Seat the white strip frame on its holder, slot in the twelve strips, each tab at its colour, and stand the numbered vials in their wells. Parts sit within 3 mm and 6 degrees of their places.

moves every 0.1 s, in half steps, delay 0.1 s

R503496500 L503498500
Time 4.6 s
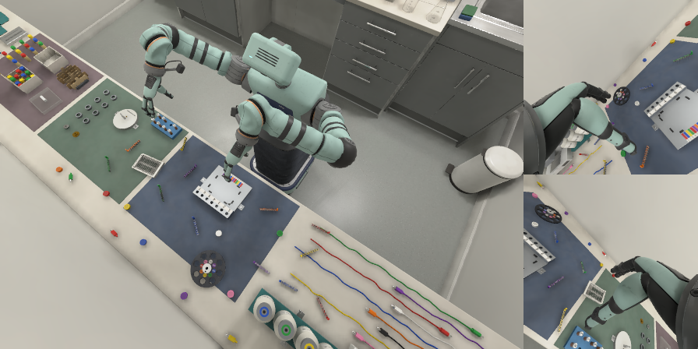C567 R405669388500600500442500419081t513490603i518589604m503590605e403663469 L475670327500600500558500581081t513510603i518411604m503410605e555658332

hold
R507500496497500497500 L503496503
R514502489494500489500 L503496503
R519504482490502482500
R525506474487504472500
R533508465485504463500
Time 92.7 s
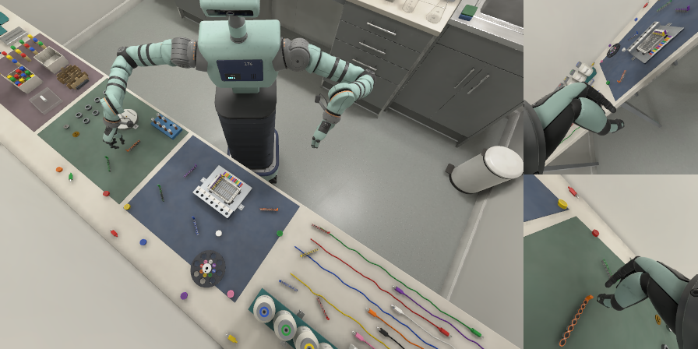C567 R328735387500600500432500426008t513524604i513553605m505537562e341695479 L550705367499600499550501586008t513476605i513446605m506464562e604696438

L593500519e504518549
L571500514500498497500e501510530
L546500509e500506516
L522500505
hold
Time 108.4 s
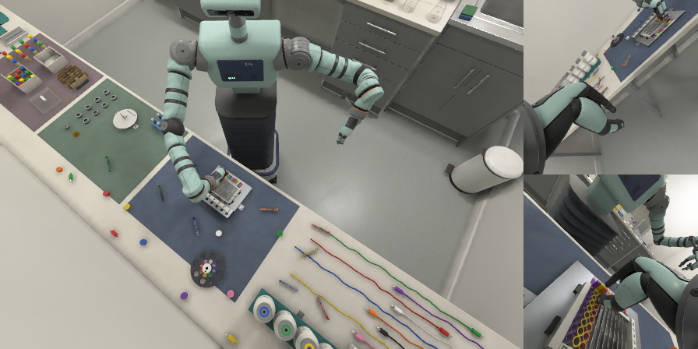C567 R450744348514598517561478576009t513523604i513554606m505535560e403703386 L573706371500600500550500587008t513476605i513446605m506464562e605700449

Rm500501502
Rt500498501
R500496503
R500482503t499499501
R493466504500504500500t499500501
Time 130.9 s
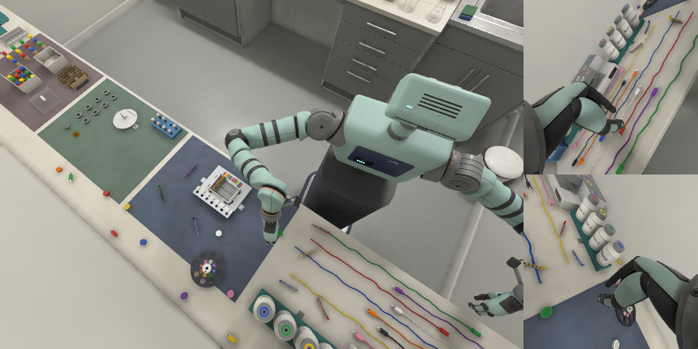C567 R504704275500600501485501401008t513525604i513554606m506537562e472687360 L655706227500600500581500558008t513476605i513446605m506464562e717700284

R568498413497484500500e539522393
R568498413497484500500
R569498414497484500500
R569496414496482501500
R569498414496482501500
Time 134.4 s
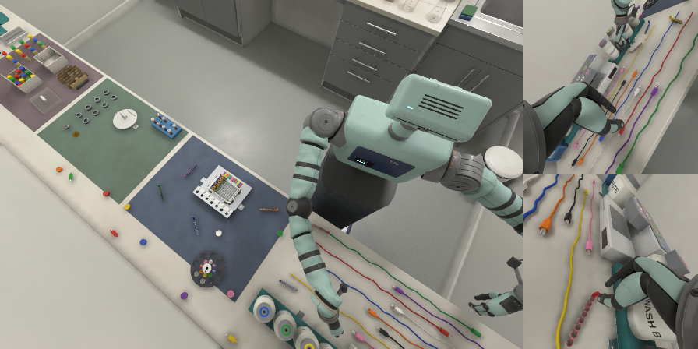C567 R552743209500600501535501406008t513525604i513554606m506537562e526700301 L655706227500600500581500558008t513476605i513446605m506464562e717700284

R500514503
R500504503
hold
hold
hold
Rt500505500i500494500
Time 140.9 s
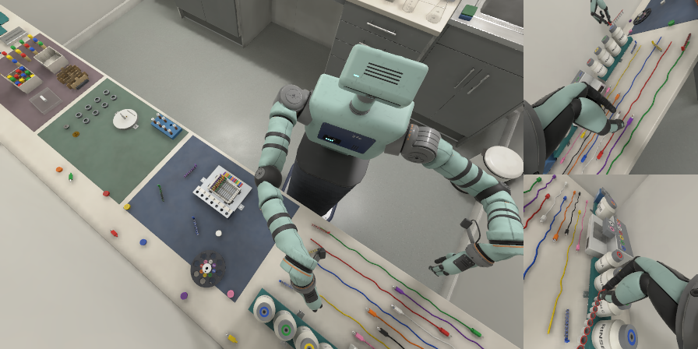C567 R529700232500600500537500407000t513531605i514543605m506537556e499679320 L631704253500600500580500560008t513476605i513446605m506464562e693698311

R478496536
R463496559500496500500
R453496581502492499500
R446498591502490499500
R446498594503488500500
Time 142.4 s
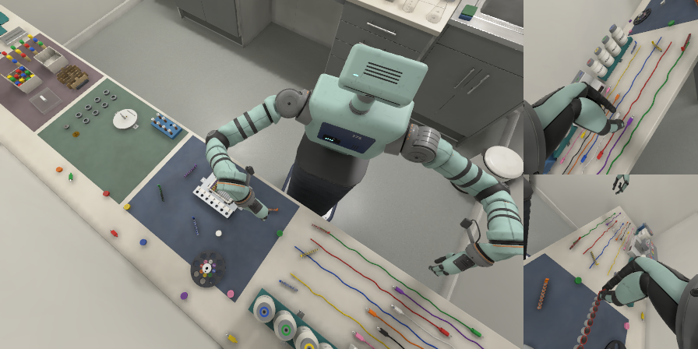C567 R491700298495600502578505438000t513531605i514543605m506537556e452694365 L631704253500600500580500560008t513476605i513446605m506464562e693698311

R454496577503462503500
R456498573503462503500e484490552
R458498571503462503500e487490550
R461498569503464503500e488484549
R463502565503464503500e490482547
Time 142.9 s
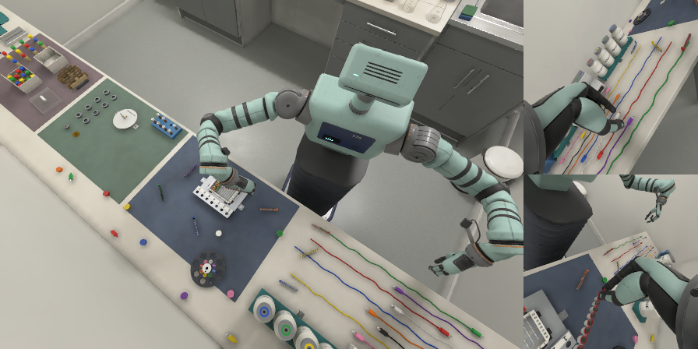C567 R479700318491600501595509469000t513531605i514543605m506537556e446691382 L631704253500600500580500560008t513476605i513446605m506464562e693698311

R464508561503462503500e491476549
R469520554501462504500e491456555
R476534546501462504500e493444555
R481544537501464504500e498470535
R485548528500464503500
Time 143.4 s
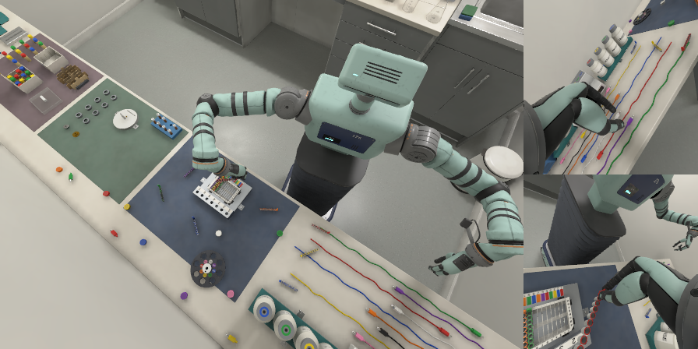C567 R470707332487599498599513504000t513531605i514543605m506537556e444682397 L631703253500600500580500560008t513476605i513446605m506464562e693698311

R488552520498464504500
R490552516498464504500
R493554514498464504500
R497552513498464504500
R499550508498464504500e502522493
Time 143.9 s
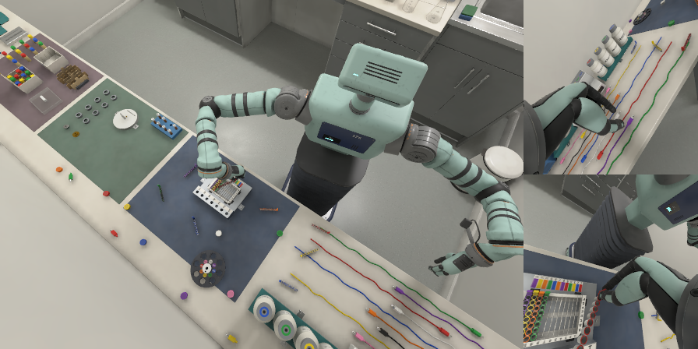C567 R468722337486599491591516537000t513531605i514543605m506537556e445688399 L631704253500600500580500560008t513476605i513446605m506464562e693698311

R498550507498464504500e502520490
R499548506498464504500e502516493
R499546506497464503500e504518492
R500540503497472503500
R500532503498482501500
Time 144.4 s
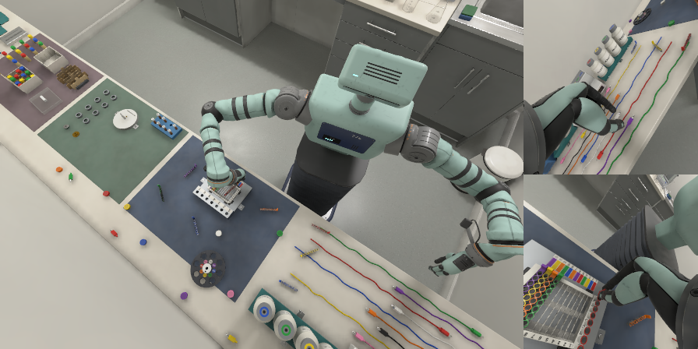C567 R467737338488598485573519566000t513531605i514543605m506537556e446693398 L631704253500600500580500560008t513476605i513446605m506464562e693698311

R500516503498490501500
R500504503
hold
R501498502
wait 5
R501498502
hold
hold
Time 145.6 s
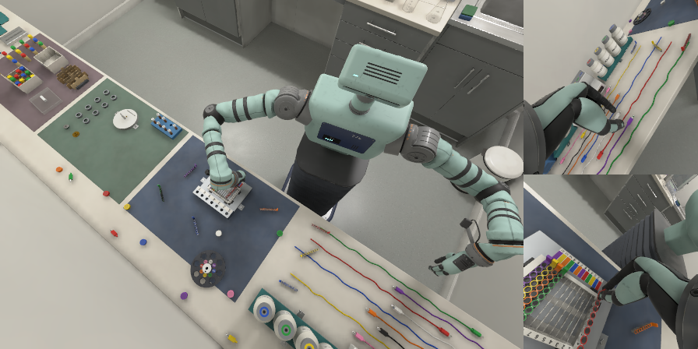C567 R467740338488598483569520570000t513531605i514543605m506537556e446697397 L631704253500600500580500560008t513476605i513446605m506464562e693698311

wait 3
R498500501503500497500
R497502500503498497500e498492491
R498504501500498500500e499494498
R500508503495500504500e501502504
R501512502494500502500
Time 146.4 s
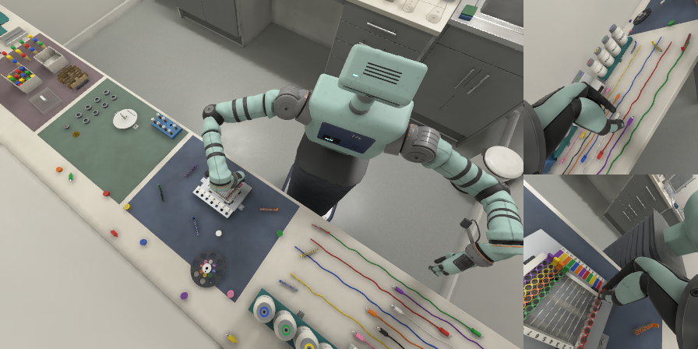C567 R467741338489598485568519571000t513531605i514543605m506537556e446696396 L631704253500600500580500560008t513476605i513446605m506464562e693698311

R501512502496500501500
R504510502497500503500
R507508502
R504504505502500499500
R502500506505500496500
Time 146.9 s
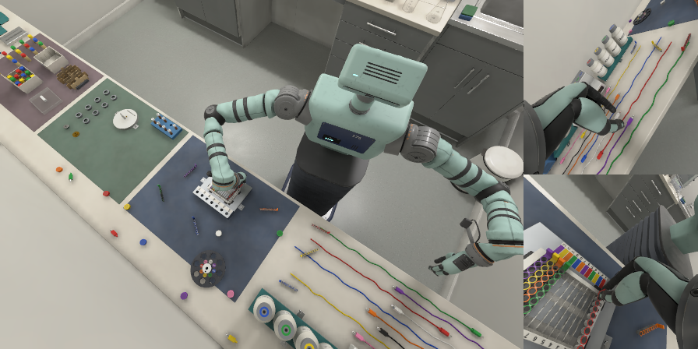C567 R468745337487597481568523570000t513531605i514543605m506537556e447699398 L631704253500600500580500560008t513476605i513446605m506464562e693698311

R500498503511500494500
R497496500515500490500
R496496498517500486500
R496496495518500485500
R496496495520500486500e497474461
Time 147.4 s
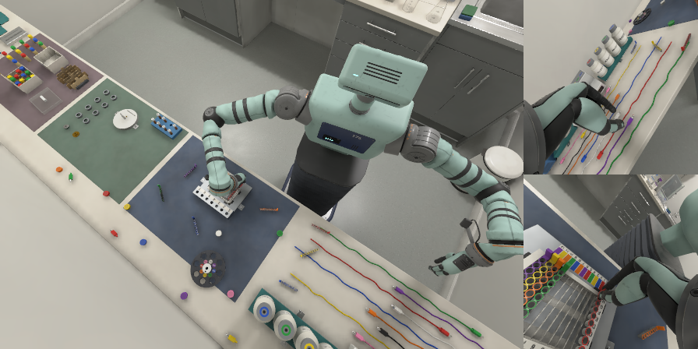C567 R468745338495600492569509572000t513531605i514543605m506537556e446697393 L631704253500600500580500560008t513476605i513446605m506464562e693698311

R496496495518500488500
R496496498
hold
R500498503500500500500
hold
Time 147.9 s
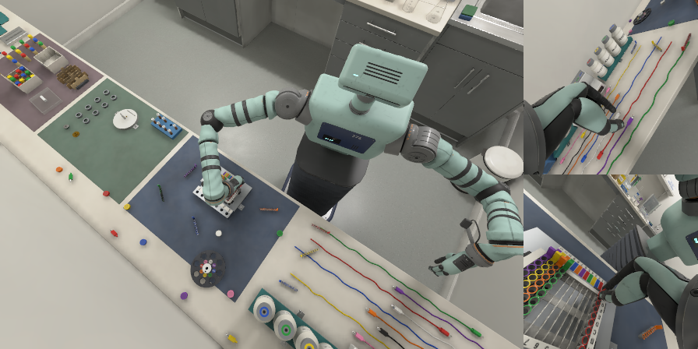C567 R467745337504600504569494572000t513531605i514543605m506537556e446693387 L631704253500600500580500560008t513476605i513446605m506464562e693698311

hold
hold
hold
hold
hold
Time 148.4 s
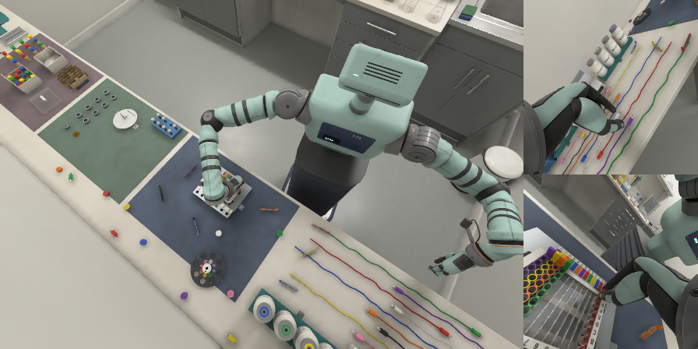C567 R467745337504600504569494572000t513531605i514543605m506537556e446693387 L631704253500600500580500560008t513476605i513446605m506464562e693698311

hold
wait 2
Rt501506498i500497499e498490494
R501496502t500502500i500499500
Rt500499500i500501500
Rt500499500i500501500
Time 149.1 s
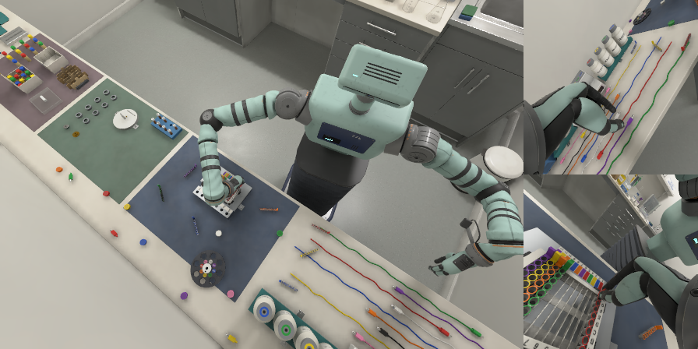C567 R467745337504600504569494572000t513530605i514543605m506537556e445691387 L631704253500600500580500560008t513476605i513446605m506464562e693698311

Rt500498499i500502500
Rt500498500i499504501
Rt501495499i499510500m500500501
Rt500493500i498517500m500500503
Rt500496500i499509499m500500505
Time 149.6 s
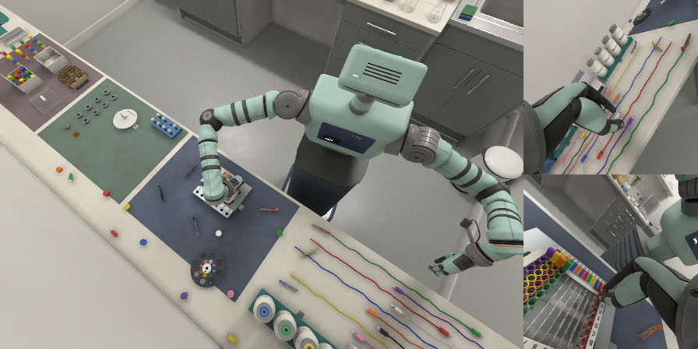C567 R467745337504600504569494572002t513527605i514546606m506537556e445691387 L631704253500600500580500560008t513476605i513446605m506464562e693698311

Rt499500500m500500502
R500490503498500501500t500502500i500499500m500500502
R500482503495500504500t500502500m500500502
R500472503494506505500i500499500
R498464501494516505500
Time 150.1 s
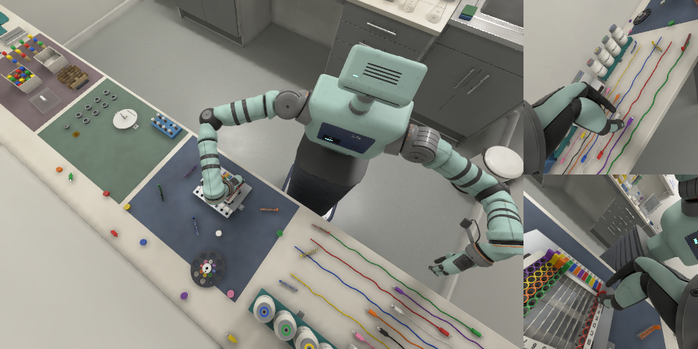C567 R467743337503600503569496572009t512524604i513555605m506537561e445690388 L631704253500600500580500560008t513476605i513446605m506464562e693698311

R495462497497524503500
R488466492498532501500
R480472488500536500500
R474476485500536500500
R472480482500536500500
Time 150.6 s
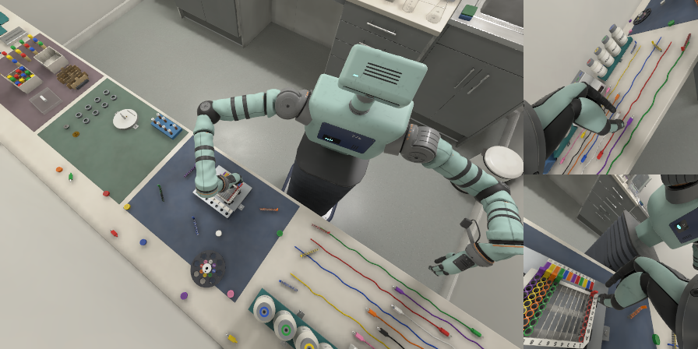C567 R464734335500600500585500553008t512525604i513554605m506537562e444684391 L631704253500600500580500560008t513476605i513446605m506464562e693698311

R472486482500536500500
R469490481500536500500
R469494481500536500500
R469496481498536501500
R469496481498534501500
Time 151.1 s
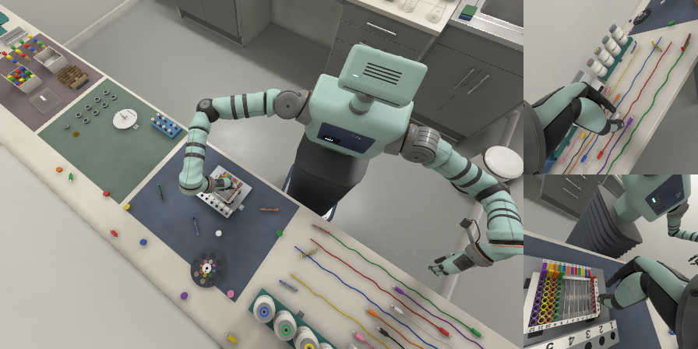C567 R456731329501600501598499520008t512525604i513554605m506537562e444683392 L631704253500600500580500560008t513476605i513446605m506464562e693698311

R471496480500534500500
R469498479500536500500
R469498479498536501500
R471498480498536501500
R469496481498536501500
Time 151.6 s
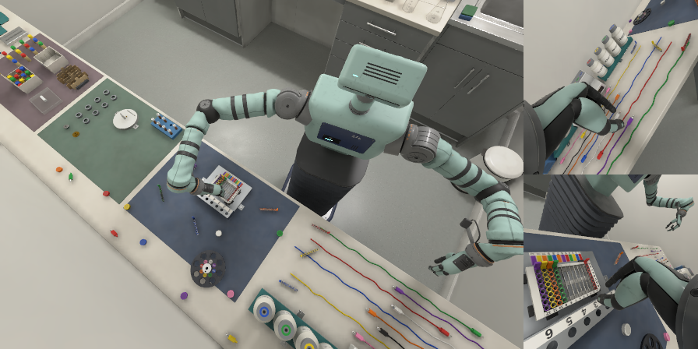C567 R447731323501600500599499486008t512525604i513554605m506537562e444684392 L631704253500600500580500560008t513476605i513446605m506464562e693698311

R469496481498536501500
R471498480500536500500
R469498479500536500500
R468496480498536501500
R469496481500536503500
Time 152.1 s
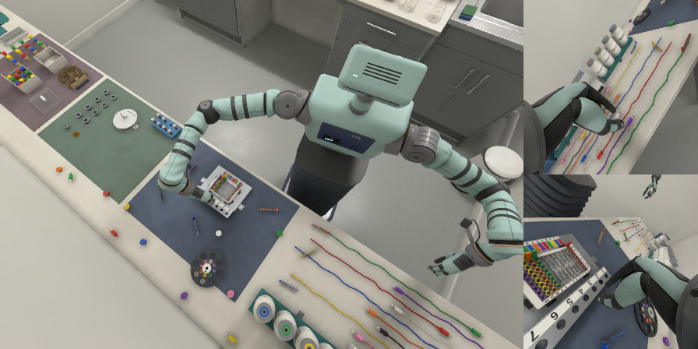C567 R438731317501600500588499453008t512525604i513554605m506537562e444684391 L631704253500600500580500560008t513476605i513446605m506464562e693698311

R469498481500536503500
R471498480498536501500
R471498480500536500500
R469498479500536500500
R471500480498536501500
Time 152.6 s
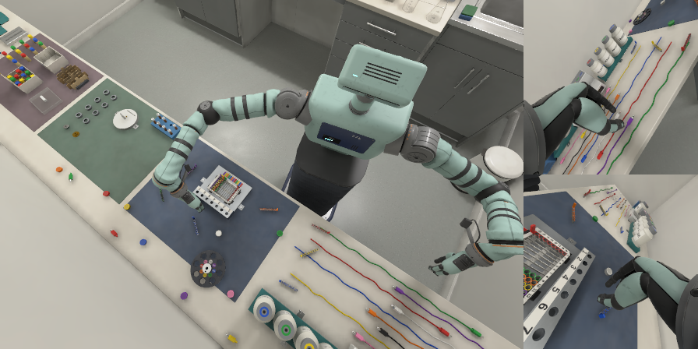C567 R429731311500600501566500425008t512525604i513554605m506537562e444685391 L631704253500600500580500560008t513476605i513446605m506464562e693698311

R471502480498536501500
R469504481498536501500
R472508482498536501500
R479510487498530501500
R486512493500524500500
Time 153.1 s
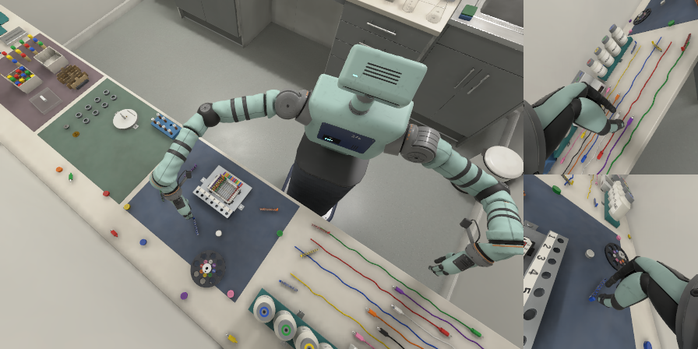C567 R420733305501600500537500407008t512525604i513554605m506537562e444685389 L631704253500600500580500560008t513476605i513446605m506464562e693698311

R495510497500516500500e500496497
hold
R501498502
hold
hold
